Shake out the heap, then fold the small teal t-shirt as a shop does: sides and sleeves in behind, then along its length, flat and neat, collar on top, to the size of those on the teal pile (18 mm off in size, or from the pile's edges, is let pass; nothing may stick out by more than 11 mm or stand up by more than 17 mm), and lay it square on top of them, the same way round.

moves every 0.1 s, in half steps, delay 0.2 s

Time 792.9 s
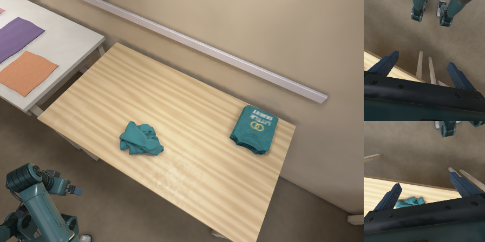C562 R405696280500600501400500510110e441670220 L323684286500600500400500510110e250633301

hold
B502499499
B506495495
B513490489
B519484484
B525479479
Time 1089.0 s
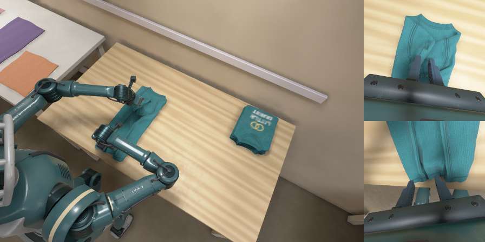C562 R418742342473595516588531464045e497698296 L453737408517589543587507450014e368683380

R499500496504464489500 L493502514493508495500
R499500496504464489500 L490504516495508496500
R499500496502464488500 L493504514495510496500
R498498493501464490500 L492504516493510495500
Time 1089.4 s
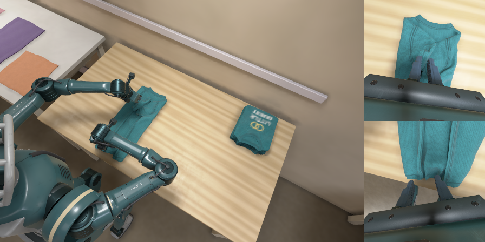C562 R418742341478597513597524491045e496696299 L451737411523590537583501444014e364684382

R498500493501464490500 L492504516493508495500
R500500494501464490500 L491504514493510495500
R499500496501464490505 L493504513493510495493
R499502497501466492500 L493506513493510495500
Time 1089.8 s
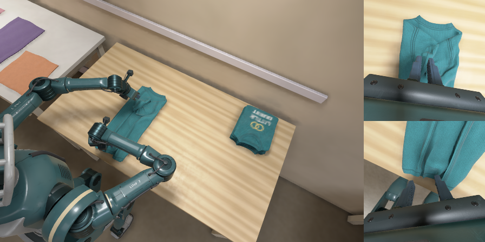C562 R417742339483598509597515521045e494693303 L449738415529591530578496438014e359685383

R501506498501466492500 L496510511492510497500
R501506498501466490500e491486514 L497510509492512497500
R499504497499466491500 L497510508491512497500
R499506497499466491500 L495510509491510497500
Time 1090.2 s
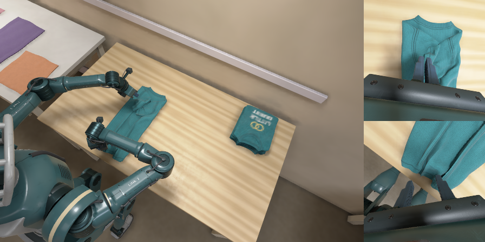C562 R417743339488599506589508545050e492691305 L448740417533592523573490433005e357687384

R499506496499466491500 L495512509493510495500
R499504496499464491500 L495510509493512495500
R501504498496464492500 L495510509492512497500
R501506498496466492500 L497510509491510497500
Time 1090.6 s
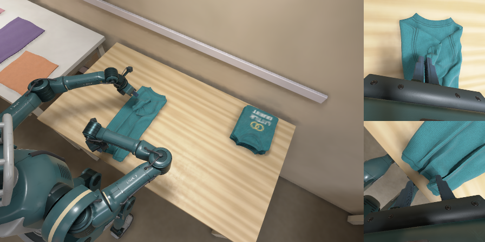C562 R417744338493600504575502567050e490689308 L447742419538592514567484427005e356689384

R499506497498466493500 L497510509491510497500
R499504497498466493500 L495510509492510499500
R501504498498474495500 L495508507494508500500
R501502498497486497500
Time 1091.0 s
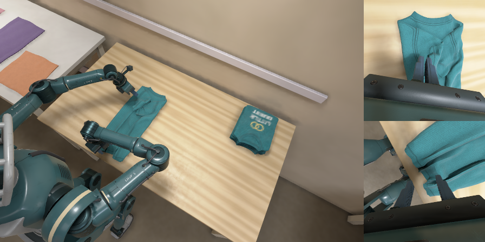C562 R417745337498600501555500584050e488688311 L446744421540591505560477424005e358691383

hold
R500500500500500500500
hold
R500500500 L499508502
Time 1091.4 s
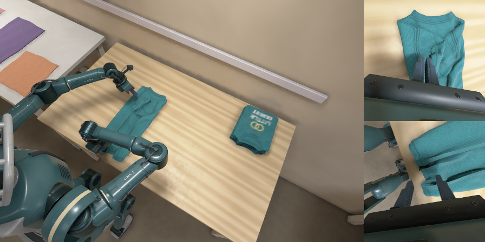C562 R417746337500600500547500588050e487687312 L445745422540592502558476423005e359691383

L499522504499500497500
L497536503
L497538503499502497500
L497534501498502499500
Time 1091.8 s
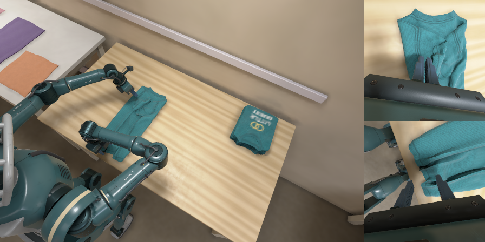C562 R417746337500600500547500588050e487687311 L445749422541591501558475423005e359693382

L499526502
L500522500499500497500
L500522500
L501516498498500499521
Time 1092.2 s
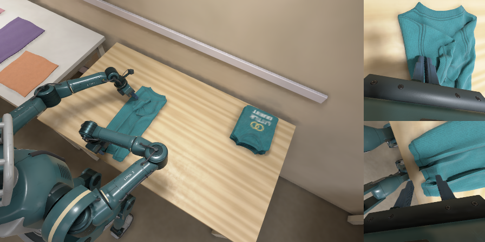C562 R417746337500600500547500588050e487687311 L445756422542591500557473422005e360696381

L505504493
L506498489500500500528
L505500491
L505502493500500500520
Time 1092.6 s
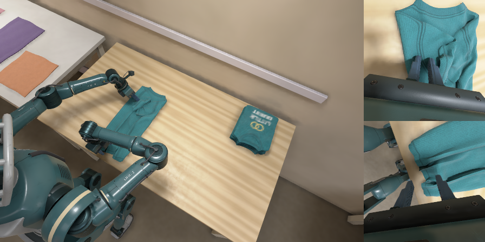C562 R417746337500600500547500588050e487687311 L446757421543590499557472422026e360697380

L505502491
L505502491499500502512
L505502491
L505504491500500500511
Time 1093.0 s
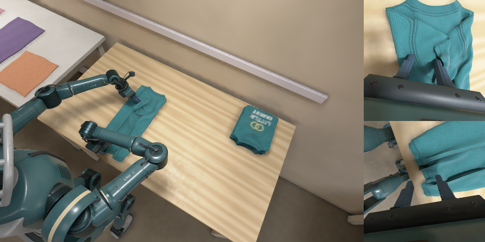C562 R417746337500600500547500588050e487687311 L447756419543590499557472422055e360697380

L506502489500500500500
L505504491501498503511
L508504490501498503500
L505504491503498503512
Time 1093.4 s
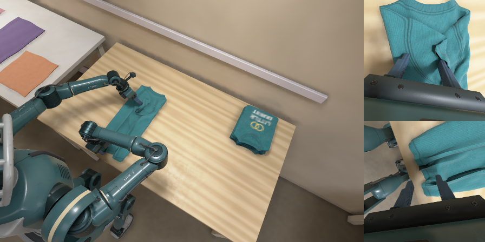C562 R417746337500600500547500588050e487687311 L448755417542591500557473422074e360696380

L508504490503498503500
L507506492504498506512
L508504490504498506500
L505506491502498505511
